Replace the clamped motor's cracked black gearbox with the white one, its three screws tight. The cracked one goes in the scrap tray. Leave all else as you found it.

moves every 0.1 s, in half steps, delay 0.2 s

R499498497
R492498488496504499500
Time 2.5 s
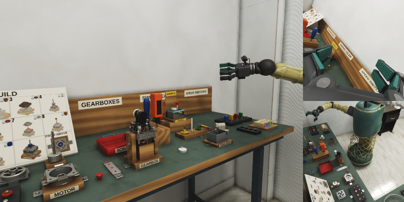C507 R595499532406507534530465589112e763530500

R478498474489510496500
R463500458482516491500
R452496442477522489500
R448496435474526490500
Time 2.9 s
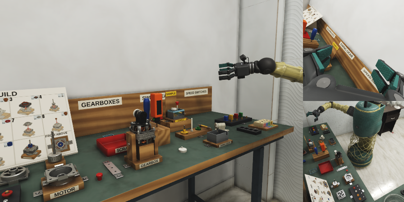C507 R592499529408511539534469589112e761528503

R450496435474526490500
R453496439476526491500
R452496441477524489500e393376544
R450498440475524488500e382384538
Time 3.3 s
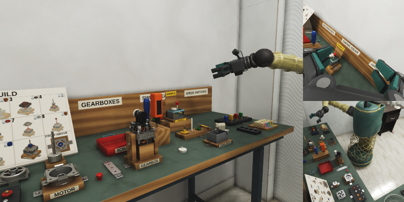C507 R581498515418526551549483586112e746506515

R449500439474524490500
R452496441476522491500
R458496447478520489500
R467496457482518491500
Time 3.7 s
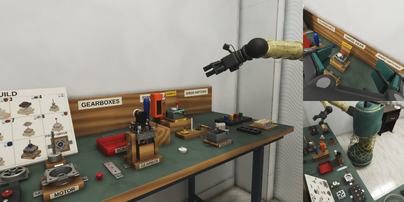C507 R571498502431542559563495578112e720479523

R477498472489512496500
R487500484494506498500
hold
R499498497
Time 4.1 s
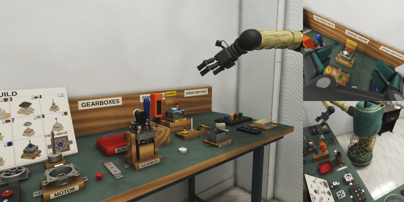C507 R564497494440552561571500570112e702462522

hold
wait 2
R500500500
B500500503
B500500510
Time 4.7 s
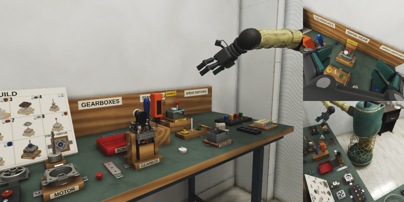C507 R564497493440553561571500570112e700461522

B500500519
B500500527
R497500497 B500500535
B500500541
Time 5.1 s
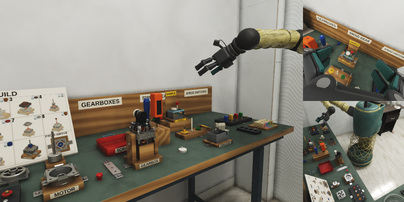C507 R560497490439553559569500572112e695461523

B500500548
R498498499 B500500555
B500500561
R497500497 B500500566
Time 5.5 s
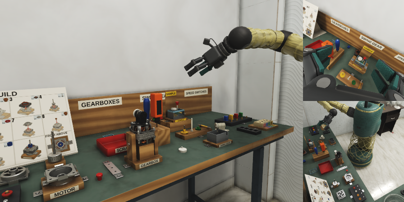C507 R543497476432553551560500580112e672461526

B500500570
R499500497500498500500 B500500574
R501498498 B500500577
B500500580
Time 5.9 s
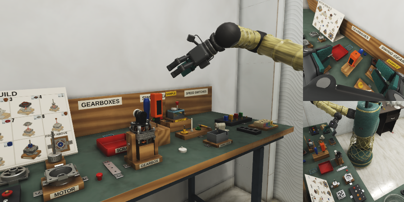C507 R519497449423553536543500591112e636461524

B500500581
B500500581
B500500581
B500500580
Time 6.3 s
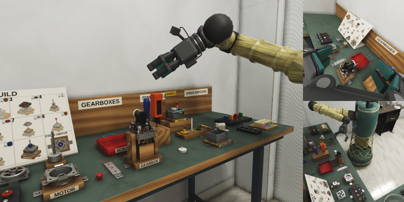C507 R500497416417553518522500598112e594461512

B500500580
B500500576
B500500572
B500500569
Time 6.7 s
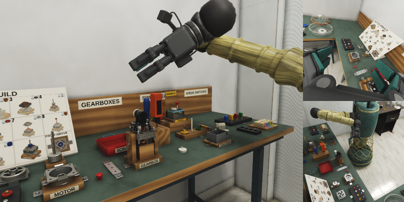C507 R487497368415553495494500600112e556461490

B500500564
B500500559
B500500553
B500500546
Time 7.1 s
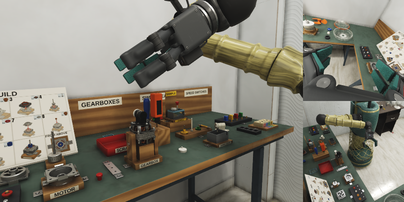C507 R487497331418553477473500596112e528461464

R501500503 B500500539
B500500532
B500500524
B500500516
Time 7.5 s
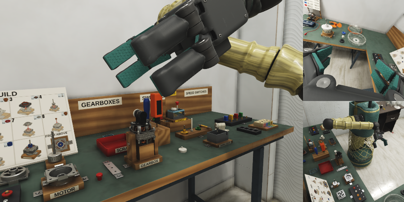C507 R491497305423553465459500591112e512461443

R499498502500502500500 B500500508
B503500502
B511500500
B520500499
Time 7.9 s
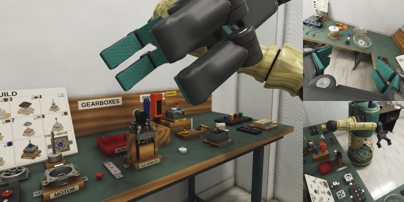C507 R493497296424553462455500589112e507461435

R497504497 B530500499
B540500500
B548500500
B554500500
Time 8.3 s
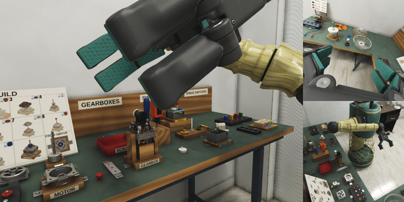C507 R487497292424553462455500589112e501461430

B560500500
B564500500
B566500500
B567500500
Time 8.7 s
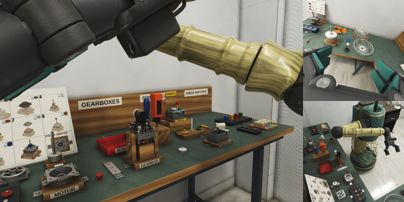C507 R469497277424553462455500589112e482461415

B565500500
B563500500
B558500500
B551500500
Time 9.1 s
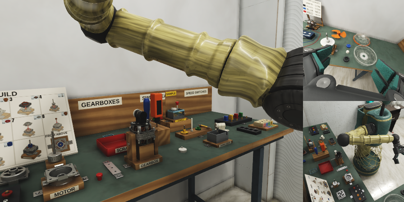C507 R445497259424553462455500589112e459461397

B544500500
B536500500
B526500500
B516500501
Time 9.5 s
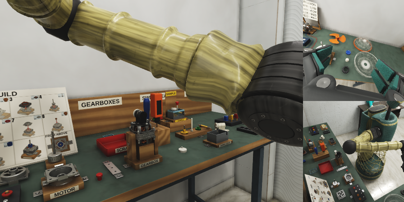C507 R427498245424553462455500589112e441461383

B506500500
B501500496
B500500489
B500500482
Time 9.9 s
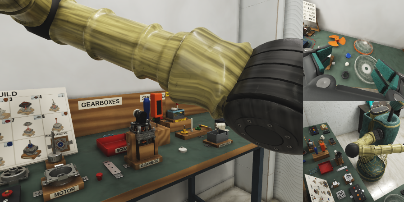C507 R421498240424553462455500589112e435461378

B499500475
B499500468
R501498503 B500500461
B500500456
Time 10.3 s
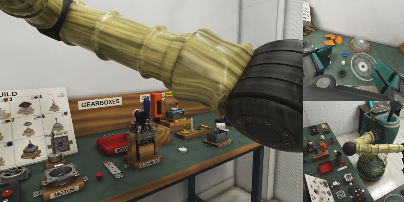C507 R419498249422553466459500591112e440461386

R500500500 B500500449
B500500444
B500500438
R502500501 B500500434
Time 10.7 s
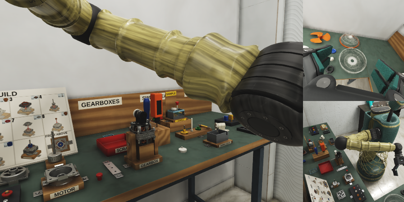C507 R415498272418553476472500596112e454461406

B500500430
R502498501 B500500428
B500500423
B500500420
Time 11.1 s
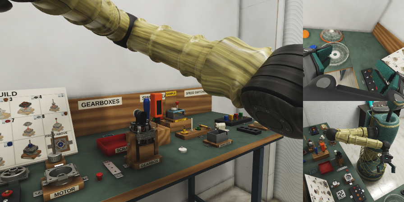C507 R415497308415553493492500600112e480461431

B500500418
R500500500 B500500417
B500500417
B500500417
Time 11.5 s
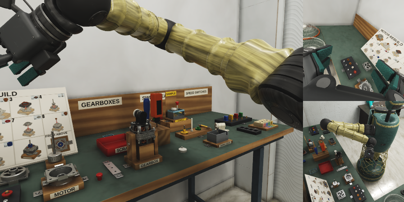C507 R424497350416553513516500599112e517461454

B500500418
B500500420
B500500421
B500500423
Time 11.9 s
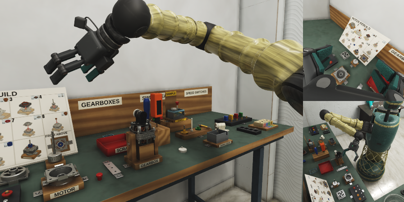C507 R445497391422553534540500591112e561462467

R501498498 B500500427
B500500430
B500500434
B500500439
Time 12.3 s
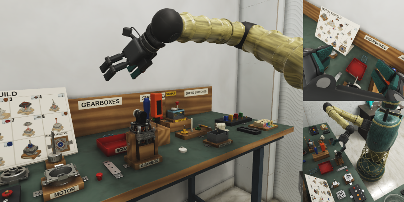C507 R473497422432553551561500579112e604462469

B500500444
R497500497 B500500450
B500500456
B500500462
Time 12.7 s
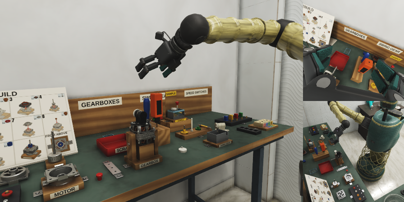C507 R500497442444553563575500566112e638462463

B500500468
B500500475
B500500482
R494500498 B500500489
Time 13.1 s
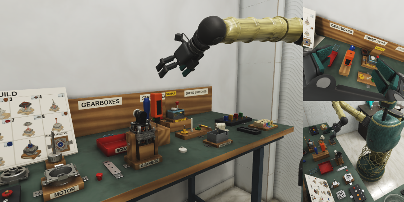C507 R519497452452553570582500557112e658461456

hold
hold
hold
hold
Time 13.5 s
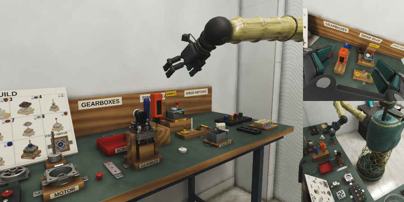C507 R524497454454553572584500554112e663461454

R488518504
R476538508500498500500
R464558514500496500500
R459570518500494500500
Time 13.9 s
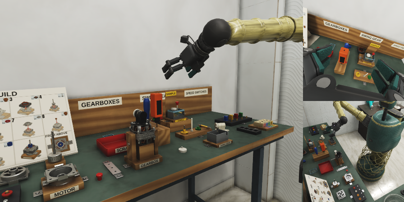C507 R522500455454553572584500554112e662461454

R459568516
R465556512500496500500
R476536506
R488520504
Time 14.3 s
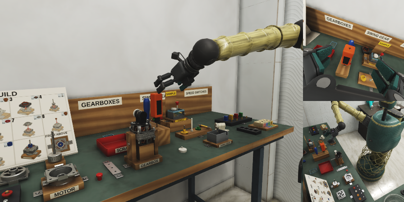C507 R514514458452553570583500556112e654464458

R495510502
hold
hold
hold
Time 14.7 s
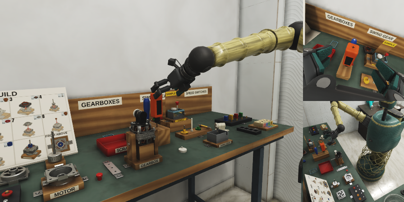C507 R511519459451553570582500557112e650465460

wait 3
R512494509487498499460
R526486521474498501460
R544476536456498502460
R549476545444498502460
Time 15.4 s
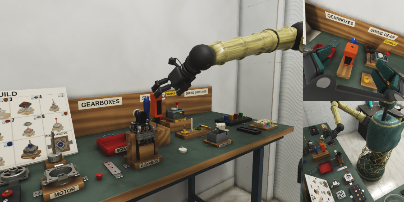C507 R513518461451557566582503558107e652466459

R539494543440494500460
R523526535440488500460
R502568529439484498460e512546509
R489596523439480496478e481544521
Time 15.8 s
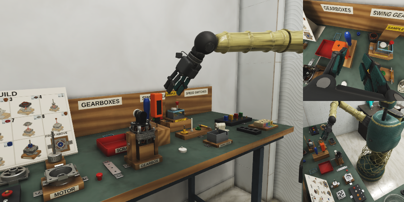C507 R522516470449579535580527554035e670472455

R482602519446480496500e465538525
R482594512454482497500
R482578502469488497500
R479562494484494498500
